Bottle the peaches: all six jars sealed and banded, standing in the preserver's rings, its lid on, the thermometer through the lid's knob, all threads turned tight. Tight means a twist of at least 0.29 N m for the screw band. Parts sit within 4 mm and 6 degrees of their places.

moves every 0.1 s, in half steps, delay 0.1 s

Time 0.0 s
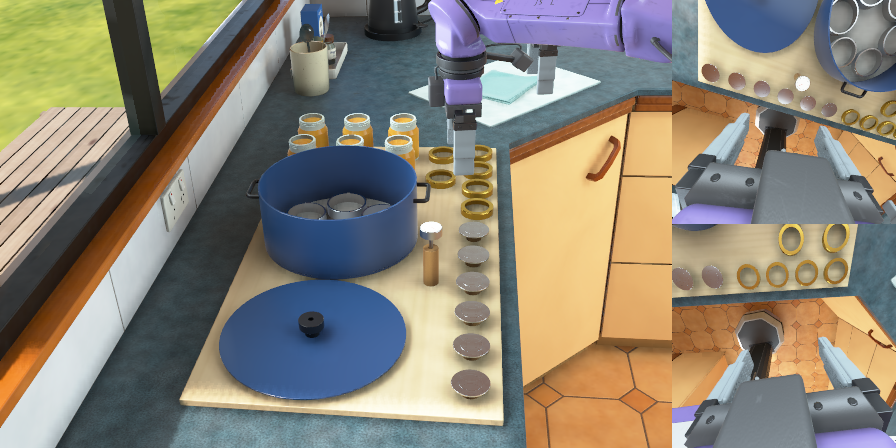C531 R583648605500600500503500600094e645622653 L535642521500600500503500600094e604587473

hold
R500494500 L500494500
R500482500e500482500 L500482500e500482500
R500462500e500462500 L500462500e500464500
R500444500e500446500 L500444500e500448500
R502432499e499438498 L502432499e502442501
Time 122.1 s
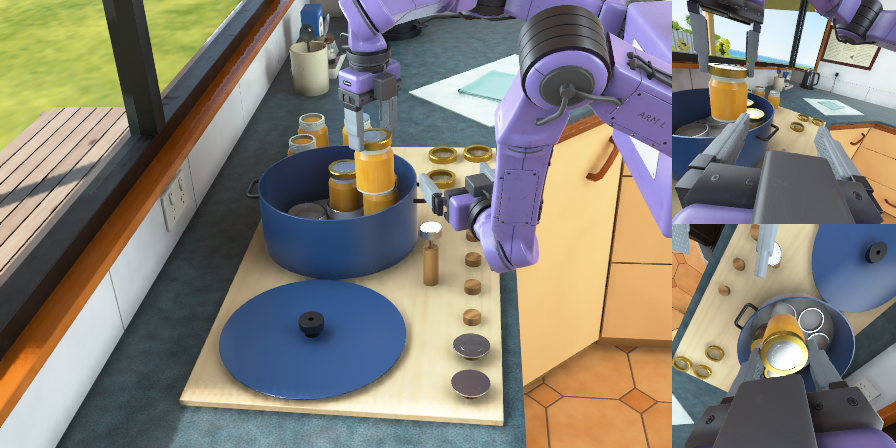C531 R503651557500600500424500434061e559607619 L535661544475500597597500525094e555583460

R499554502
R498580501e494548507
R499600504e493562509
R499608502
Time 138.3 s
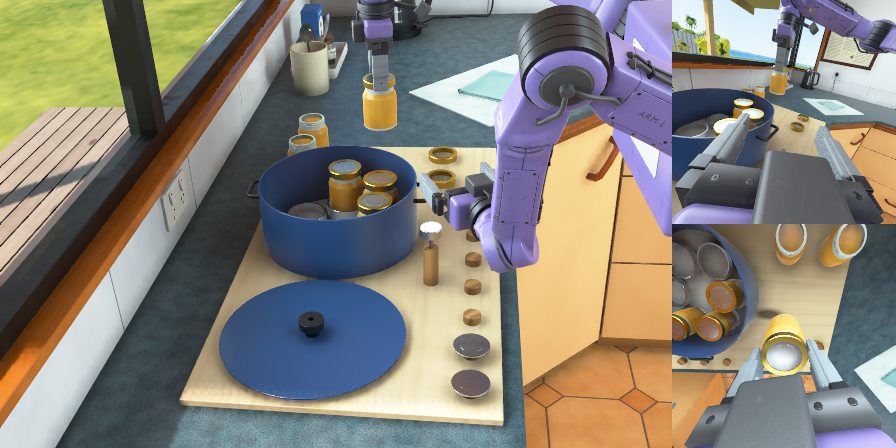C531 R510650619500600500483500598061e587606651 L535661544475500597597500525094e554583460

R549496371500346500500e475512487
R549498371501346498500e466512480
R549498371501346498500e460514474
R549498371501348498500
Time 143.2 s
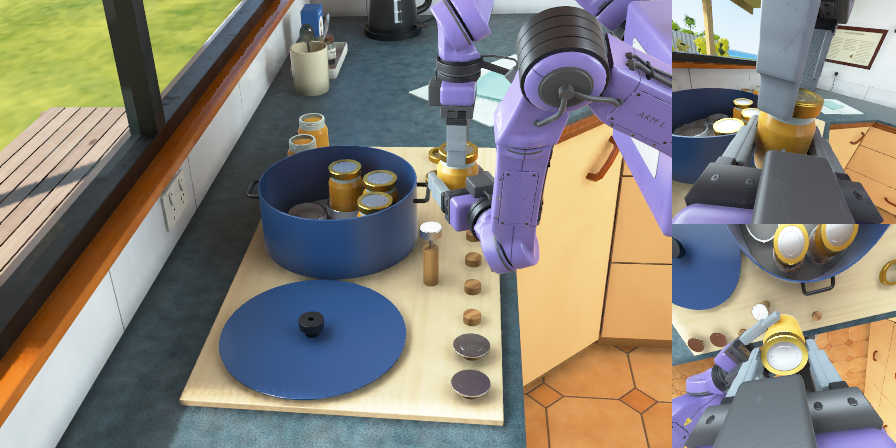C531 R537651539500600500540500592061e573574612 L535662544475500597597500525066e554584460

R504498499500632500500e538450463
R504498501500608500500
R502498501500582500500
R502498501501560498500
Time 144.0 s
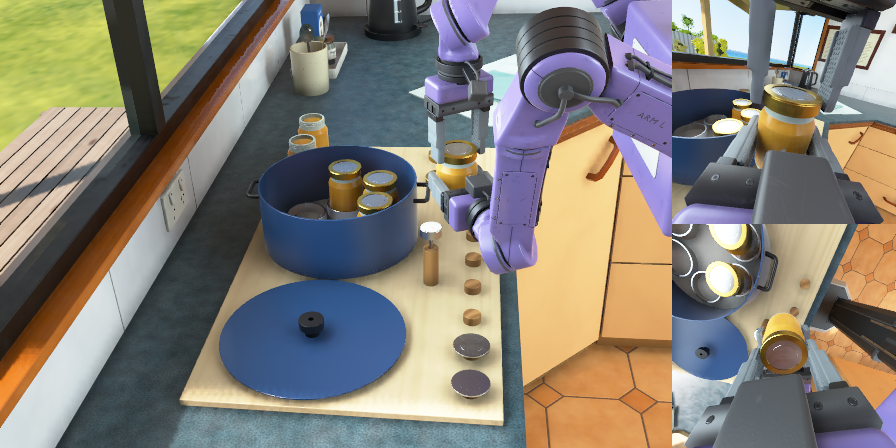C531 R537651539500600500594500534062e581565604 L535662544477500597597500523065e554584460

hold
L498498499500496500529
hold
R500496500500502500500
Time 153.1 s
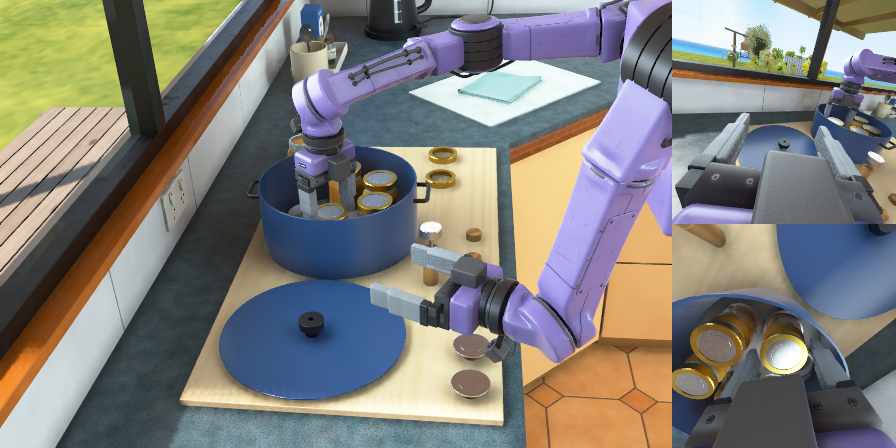C531 R483682550500600500425500434072e552625598 L506655467417500555555500583094e575575430

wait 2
R499492502
R499478502
R502452501
R505432497
R513422489
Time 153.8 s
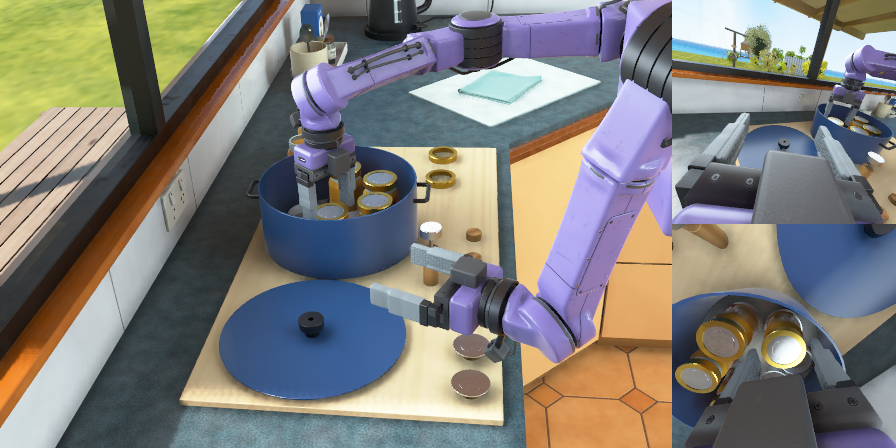C531 R483678550500600500425500434072e552624598 L506655467417500555555500583094e575575430

R524426480e502466507
R538440467e500474506
R547454459
R545472459
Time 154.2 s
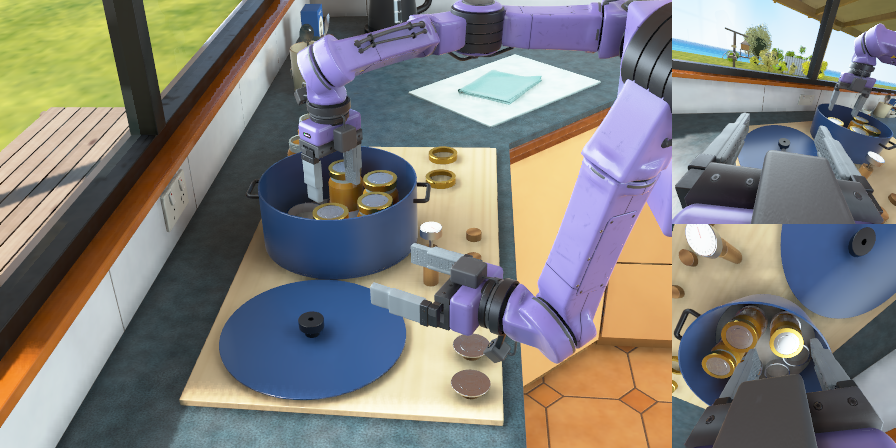C531 R488666545500600500425500434072e552617600 L506655467417500555555500583094e575575430

R537484465
R525494478
hold
R505500497
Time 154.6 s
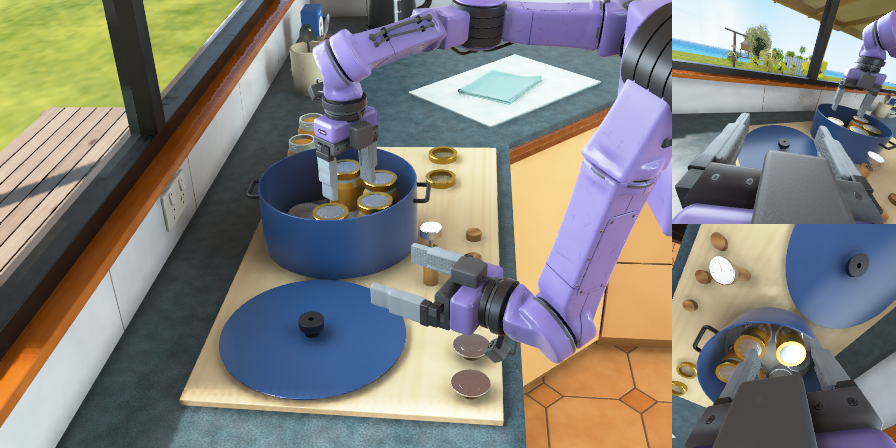C531 R493664541500600501425500434072e552615600 L506655467417500555555500583094e575575430

hold
hold
B500500501
B500500509
B500500524
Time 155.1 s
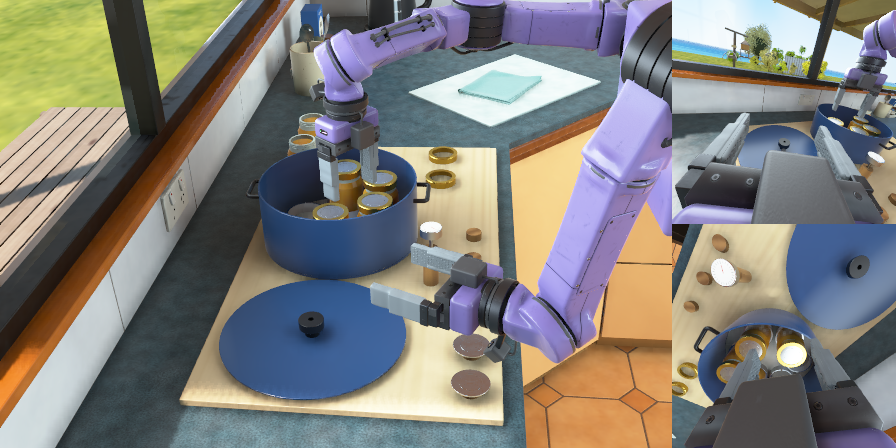C531 R493664540500600500425500434072e552615600 L507655466417500555555500583094e575575430

R501500498 L501500498 B500500543
R500500494 L504500495 B500500559
L504500493 B500500569
R502498492 L504500495 B500500574
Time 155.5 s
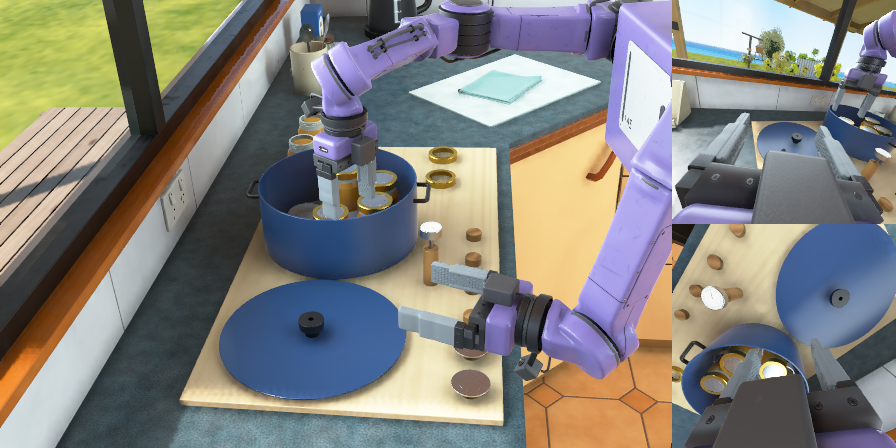C531 R493664519500600500435500424072e543615586 L517655448409500542542500591094e590575422

B500500573
B500500567
R499500504 B500500555
B500500540
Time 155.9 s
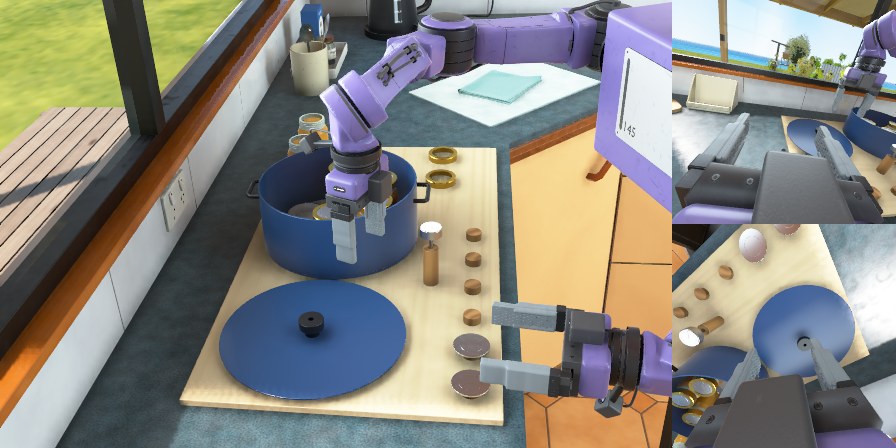C531 R498664491500600500451500413072e534615567 L535655426403500525525500597094e611575415

B500500522
R498500506 L497500503
R498500508 L496500505
hold
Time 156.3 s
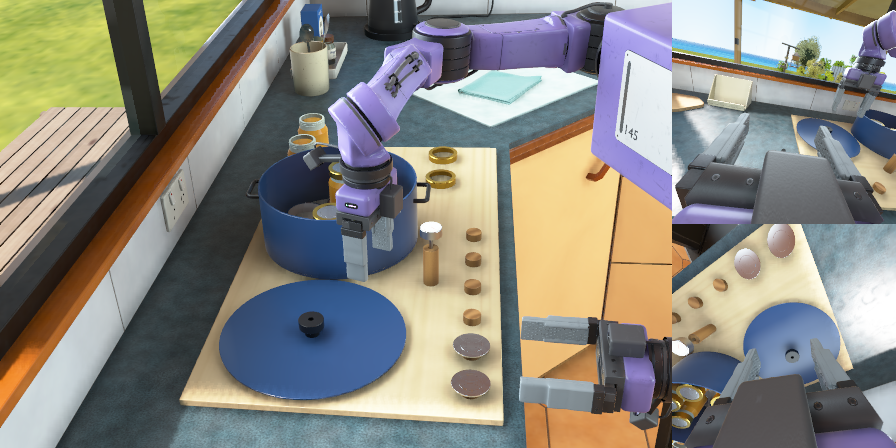C531 R499664486500600500454500411072e532615563 L539655422402500521521500598094e616575414

R499500502
hold
hold
hold
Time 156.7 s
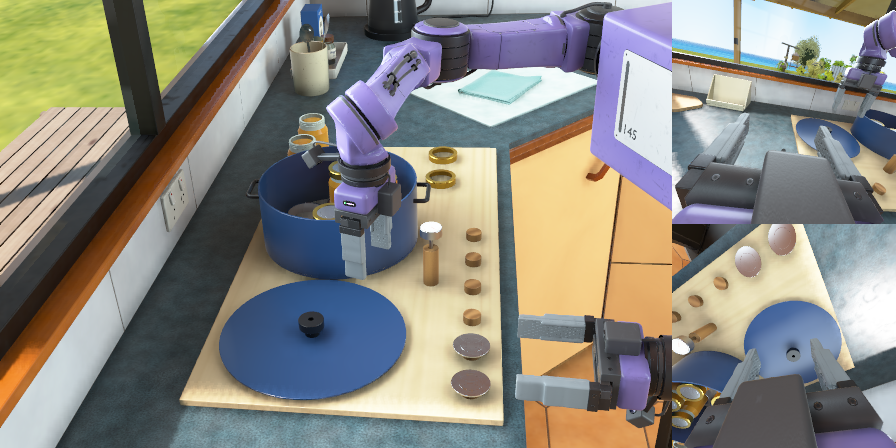C531 R499664487500600500454500411072e532615564 L538655423402500521521500598094e615575414

hold
R501500502500502500497
R506504500500512500500
R515510498500530500500
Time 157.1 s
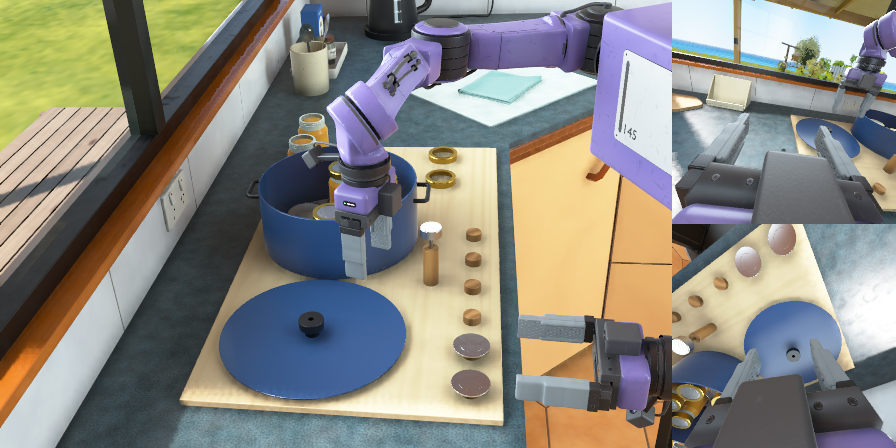C531 R499664487500600500453500412069e532615564 L538655423402500521521500598094e615575414

R533522495500560500500
R548532493500590500500e498492514
R562544493500618500500e499484512
R571550493500636500500e499484510
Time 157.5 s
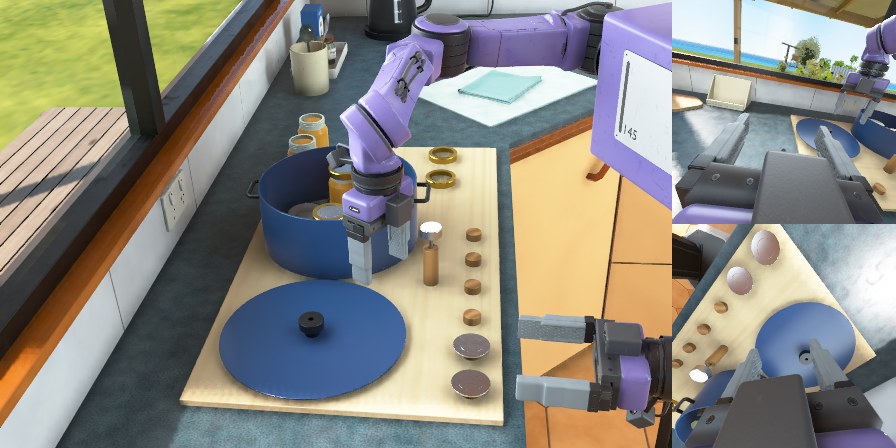C531 R504668486499600500427500432069e532614565 L538655423402500521521500598094e615575414

R576554490498644499500e502474507
R580554489498648499500e504472501
R580554489498650499500e506470493
R579554491499650498500e508470486
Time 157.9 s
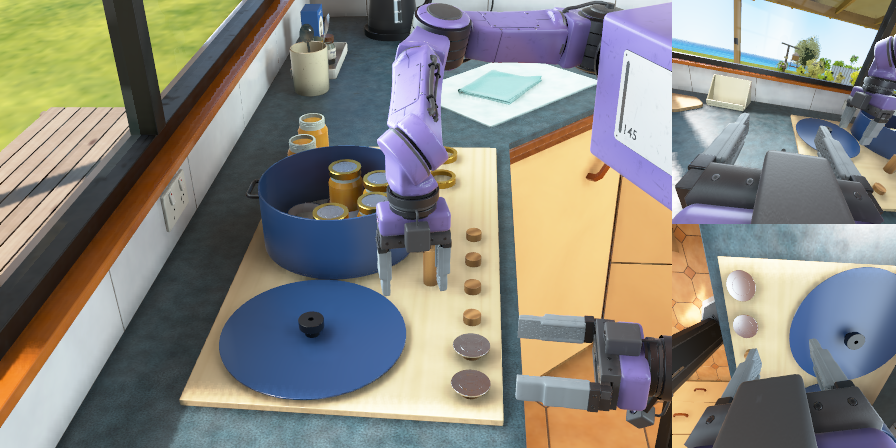C531 R517677484499600500401499513069e532609566 L538655423402500521521500598094e615575414

R577556491499650498500e512466479
R575556492501648498500e516464471
R569556493501642498500e518468468
R558554494500630500500e516478465
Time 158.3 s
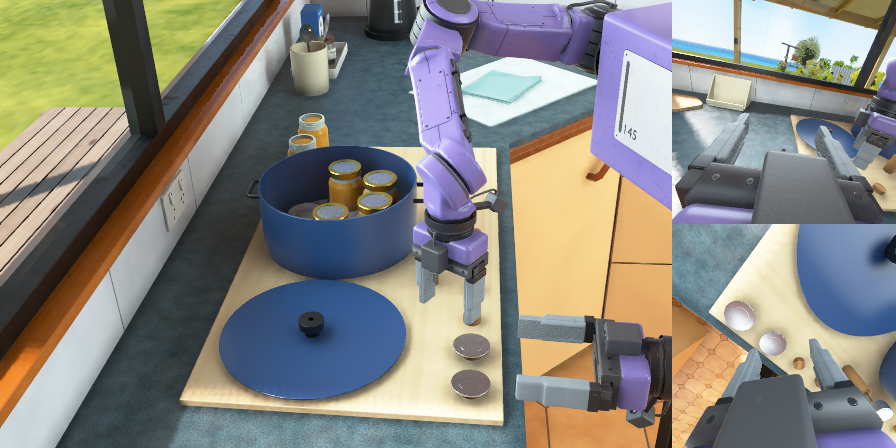C531 R528685483500600500434500575069e534605563 L538655423402500521521500598094e615575414

R541546495500602500500e514482473
R524536496500572500500e510492480
R511522499498542499500
hold
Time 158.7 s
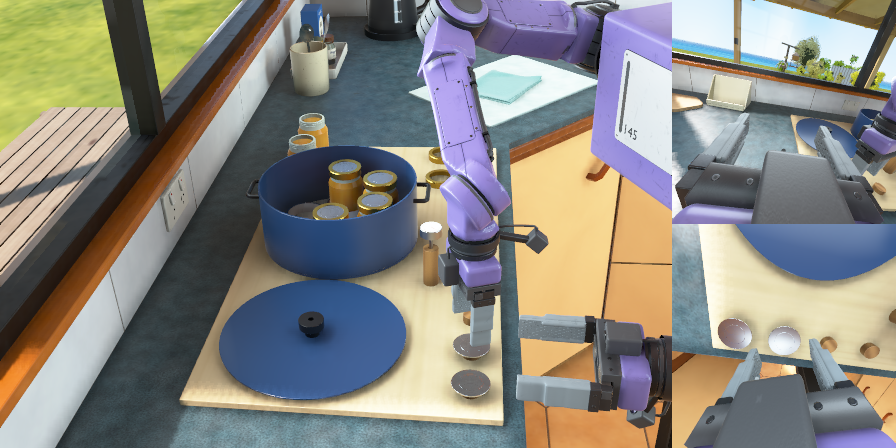C531 R535693482500600500487500599069e537602558 L538655423402500521521500598094e615575414

hold
hold
hold
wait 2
R498508501
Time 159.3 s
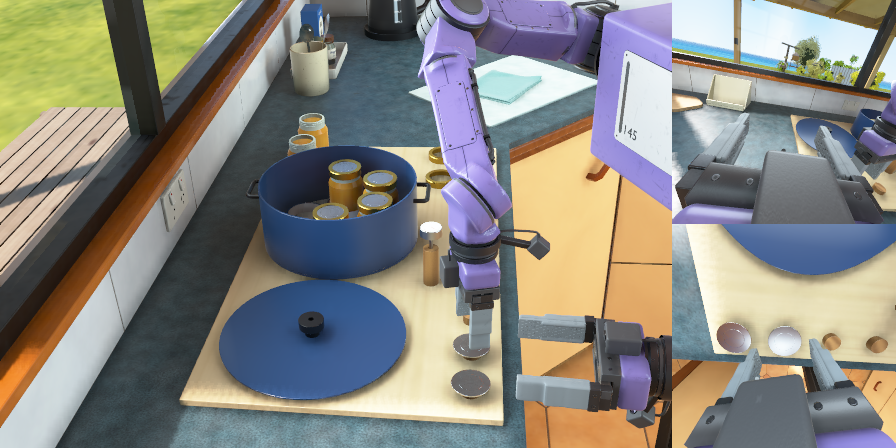C531 R535693482500600500490500599069e537602558 L538655423402500521521500598094e615575414

R498516501
R497532503
R498542501
R498542501
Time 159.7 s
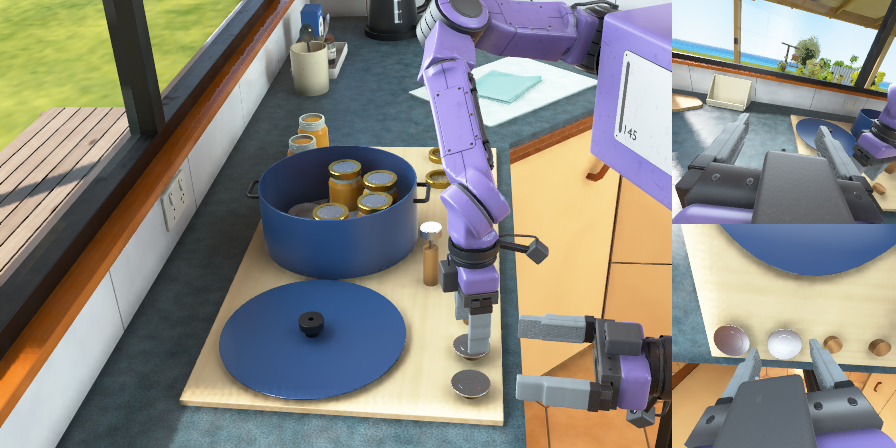C531 R535697482500600500490500599069e536604557 L538655423402500521521500598094e615575414

R499534502
hold
hold
R500502500
